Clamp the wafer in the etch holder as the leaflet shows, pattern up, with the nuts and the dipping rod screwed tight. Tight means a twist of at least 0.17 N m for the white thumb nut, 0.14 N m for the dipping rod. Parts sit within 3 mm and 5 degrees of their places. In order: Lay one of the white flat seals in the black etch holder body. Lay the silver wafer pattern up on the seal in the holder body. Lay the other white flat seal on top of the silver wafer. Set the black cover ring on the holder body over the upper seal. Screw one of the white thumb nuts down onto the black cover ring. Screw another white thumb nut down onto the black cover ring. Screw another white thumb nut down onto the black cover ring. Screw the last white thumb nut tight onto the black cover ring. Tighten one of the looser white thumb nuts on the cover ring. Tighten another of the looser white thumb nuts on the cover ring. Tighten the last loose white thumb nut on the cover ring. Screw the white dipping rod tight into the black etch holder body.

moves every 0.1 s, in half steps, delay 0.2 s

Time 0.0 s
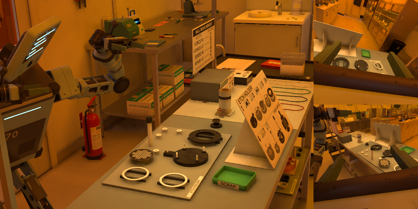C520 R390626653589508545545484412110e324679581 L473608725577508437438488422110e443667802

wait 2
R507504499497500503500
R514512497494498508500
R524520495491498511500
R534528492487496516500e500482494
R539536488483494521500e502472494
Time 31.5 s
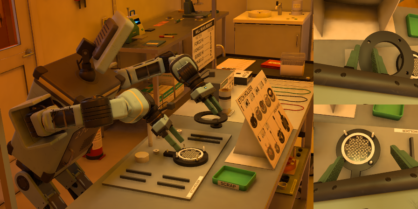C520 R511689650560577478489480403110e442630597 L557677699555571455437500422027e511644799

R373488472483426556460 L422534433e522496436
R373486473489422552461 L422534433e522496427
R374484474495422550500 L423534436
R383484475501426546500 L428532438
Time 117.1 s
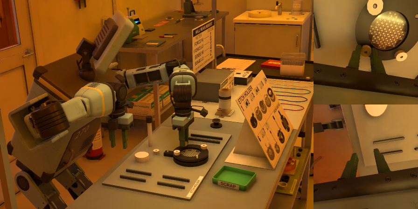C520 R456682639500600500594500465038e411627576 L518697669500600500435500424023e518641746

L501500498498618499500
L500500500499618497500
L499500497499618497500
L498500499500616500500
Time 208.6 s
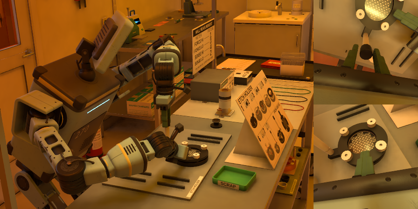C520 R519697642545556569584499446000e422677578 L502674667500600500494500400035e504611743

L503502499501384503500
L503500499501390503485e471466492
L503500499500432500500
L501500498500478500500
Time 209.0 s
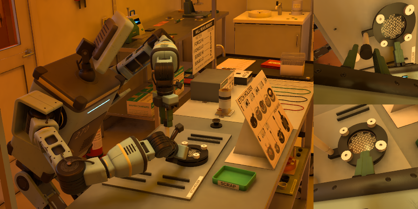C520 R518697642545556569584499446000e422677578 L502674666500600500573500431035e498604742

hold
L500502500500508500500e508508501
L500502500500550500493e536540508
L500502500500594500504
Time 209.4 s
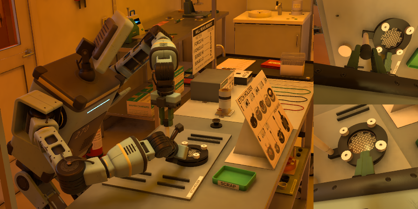C520 R518697642545556569584499446000e422677578 L502673666500600500584500446025e498603742

L502502501500614500500
L502502501500618500500
L502502501500616500500
L502502501500616500500
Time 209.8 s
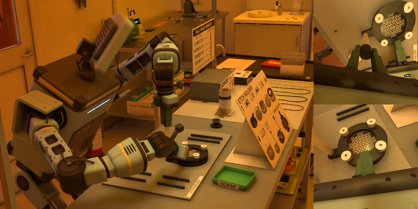C520 R518697642545556569584499446000e422677578 L502673666500600500541500409025e504611743

L502502501500616500500
L503502499500618500500
L503502499500618500500e513524501
L503502499498616499500
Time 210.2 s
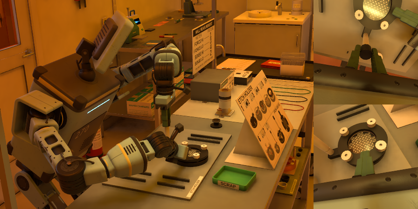C520 R518697642545556569584499446000e422677578 L502674667500600500456500410025e508618743

L503500499498616499500
L503500499500618500500
L503500499500618500500e508522497
L503500499498616499500
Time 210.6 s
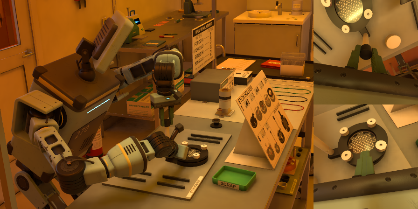C520 R518697642545556569584499446000e422677578 L502674667500600500401500488025e512626743

L503500499498616499500
L501500498500618500500
L501500498498618499500e505516498
L501500498498616499500
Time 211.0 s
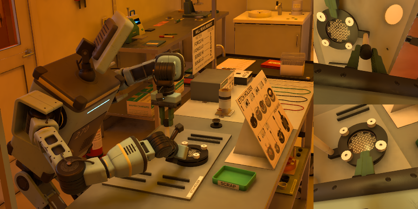C520 R518697642545556569584499446000e422677578 L502674667500600500421500561025e513629742

L501500498498616499500
L501500498498618499500
L501500498498618499500e503514497
L501502498498618499500
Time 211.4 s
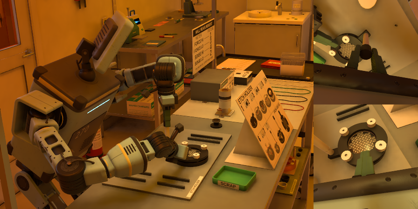C520 R518697642545556569584499446000e422677578 L502674666500600500497500600025e514634741

L500500500498618499500
L500500500500616500500
L500500500500616500500
L500500500500608500500e501506498
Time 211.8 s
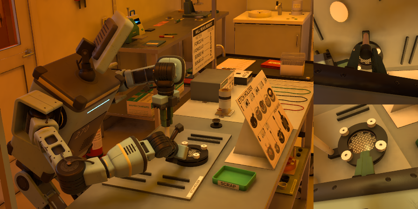C520 R518697642545556569584499446000e422677578 L502674666500600500576500565025e515637740

L502500501500568500500
L502500501500524500500
hold
hold
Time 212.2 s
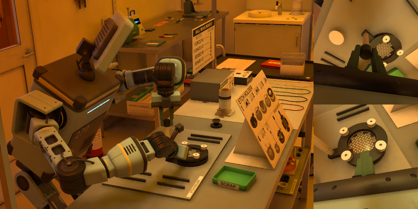C520 R518697642545556569584499446000e422677578 L502674666500600500600500497025e515639739

L502500501500500500510
hold
hold
hold
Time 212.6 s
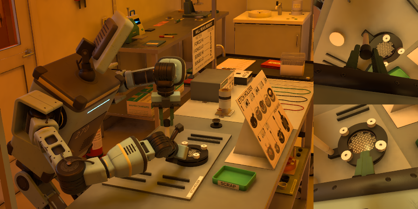C520 R518697642545556569584499446000e422677578 L502674666500600500600500497035e515639739

L501502498500474500500e497480507
L501502498500426500500e494464510
L501500498500394500500
L503500499500386500500
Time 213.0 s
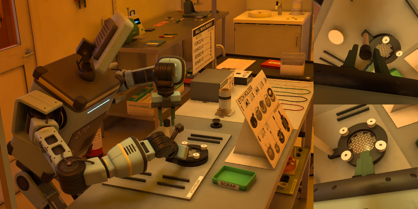C520 R518697642545556569584499446000e422677578 L502674666500600500597500522035e515636740

L503502499499382502500
L502500501499382502500e495478507
L502500501499384502500
L503500499500384500500
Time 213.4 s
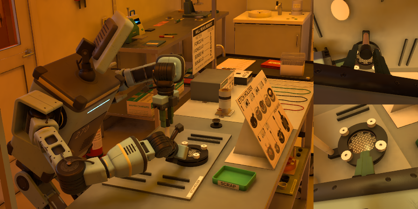C520 R518697642545556569584499446000e422677578 L502674666500600500554500584035e514633741

L500502500502382501500
L500500500499382502500e492476503
L500500500499388502500
L502500501500394500500
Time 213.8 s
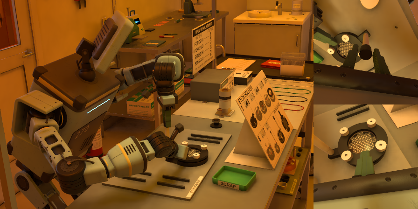C520 R518697642545556569584499446000e422677578 L502674667500600500459500591035e512627742

L503502499500394500500
L501500498500390500500
L500500500499386502500
L501500498499384502500
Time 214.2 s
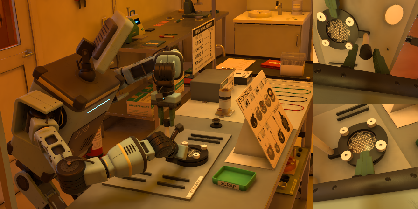C520 R518697642545556569584499446000e422677578 L502674667500600500405500533035e511623743

L501502498500384500500
L501500498500382500500e485470500
L500500500500382500500
L500500500499384502500
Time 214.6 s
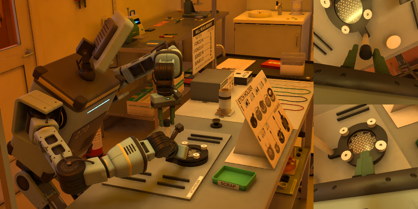C520 R518697642545556569584499446000e422677578 L502674667500600500415500447035e508618743

L501502498499384502500e481470499
L501502498502384501500
L501500498502384501500
L501500498499382502500
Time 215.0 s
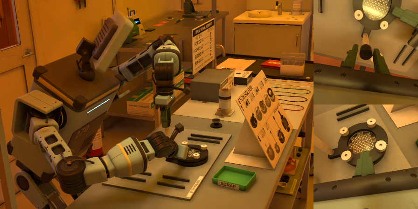C520 R518697642545556569584499446000e422677578 L502674667500600500476500403035e506613744

L503500499499382502500e472466495
L503500499500384500500
L501500498500398500485
L501502498500442500500
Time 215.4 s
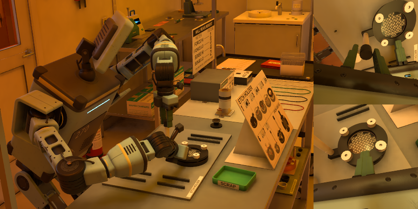C520 R518697642545556569584499446000e422677578 L502674666500600500569500427035e499604742

L502502501
hold
L502502501502516501493e514514503
L500502500502560501504e549556512
